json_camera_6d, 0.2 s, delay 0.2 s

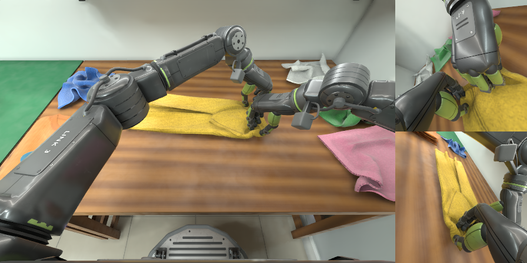R 175 -10 496, -1 61 79, -72 -55 42, 16, tips 15 29 124, 21 60 126, 4 60 125, -13 57 122, -28 62 110. L 181 -92 562, 0 58 82, -100 -6 4, 15, tips 15 -30 124, 21 -59 126, 4 -60 125, -13 -60 122, -28 -61 110. Base. Head 0 52. Camera 400, 0 -62 -78
{"right": {"position": [0.175, -0.010, 0.496], "rotation": [-0.695, 0.563, -0.446, -0.719, -0.553, 0.421], "gripper": 0.016, "thumb": [0.015, 0.029, 0.124], "index": [0.021, 0.060, 0.126], "middle": [0.004, 0.060, 0.125], "ring": [-0.013, 0.057, 0.122], "little": [-0.028, 0.062, 0.110]}, "left": {"position": [0.181, -0.092, 0.562], "rotation": [-0.070, 0.816, -0.574, -0.998, -0.055, 0.043], "gripper": 0.015, "thumb": [0.015, -0.030, 0.124], "index": [0.021, -0.059, 0.126], "middle": [0.004, -0.060, 0.125], "ring": [-0.013, -0.060, 0.122], "little": [-0.028, -0.061, 0.110]}, "base": [0.000, 0.000, 0.000], "head": [-0.001, 0.899]}

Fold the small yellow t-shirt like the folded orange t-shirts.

{"right": {"position": [0.173, -0.010, 0.500], "rotation": [-0.696, 0.562, -0.447, -0.718, -0.548, 0.429], "gripper": 0.000, "thumb": [0.015, 0.038, 0.125], "index": [0.021, 0.050, 0.125], "middle": [0.004, 0.052, 0.125], "ring": [-0.013, 0.047, 0.122], "little": [-0.027, 0.052, 0.110]}, "left": {"position": [0.177, -0.090, 0.564], "rotation": [-0.070, 0.814, -0.577, -0.998, -0.057, 0.042], "gripper": 0.000, "thumb": [0.015, -0.037, 0.125], "index": [0.021, -0.049, 0.126], "middle": [0.004, -0.051, 0.126], "ring": [-0.013, -0.050, 0.122], "little": [-0.028, -0.051, 0.110]}, "base": [0.000, 0.000, 0.000], "head": [0.001, 0.899]}
